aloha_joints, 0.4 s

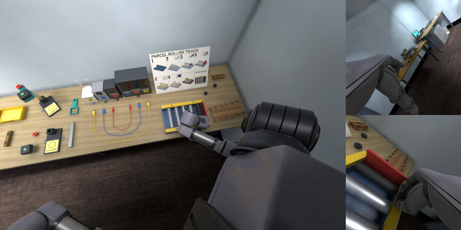R joints -23 5 103 -20 -108 139, 169 -384 77, 0 0 -100, -76 -65 0, 21, tips 15 29 124, 22 64 125, 5 65 126, -12 43 56, -28 40 50. L joints 20 10 80 -54 -109 75, 436 495 297, -26 37 -89, 11 -91 -41, 96, tips 15 12 123, 26 -105 124, 5 -106 125, -16 -106 122, -40 -102 103. Torso joints 636. Base. Head -60 68. Camera 189 -49 924, 19 -32 -93, -87 -50 0
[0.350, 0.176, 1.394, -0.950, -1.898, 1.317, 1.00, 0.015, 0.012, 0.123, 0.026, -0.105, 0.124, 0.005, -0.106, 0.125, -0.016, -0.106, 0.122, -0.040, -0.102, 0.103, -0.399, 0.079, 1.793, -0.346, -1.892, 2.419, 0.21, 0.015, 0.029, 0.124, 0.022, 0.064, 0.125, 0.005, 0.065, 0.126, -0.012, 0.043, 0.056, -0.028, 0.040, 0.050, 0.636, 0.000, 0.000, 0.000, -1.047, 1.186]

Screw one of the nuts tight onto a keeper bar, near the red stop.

[0.350, 0.176, 1.394, -0.950, -1.898, 1.318, 1.00, 0.015, 0.012, 0.123, 0.026, -0.105, 0.124, 0.005, -0.106, 0.125, -0.016, -0.106, 0.122, -0.040, -0.102, 0.103, -0.413, 0.070, 1.802, -0.380, -1.861, 2.353, 0.08, 0.015, 0.030, 0.124, 0.022, 0.063, 0.125, 0.005, 0.065, 0.126, -0.012, 0.043, 0.056, -0.027, 0.040, 0.051, 0.636, 0.000, 0.000, 0.000, -1.046, 1.186]
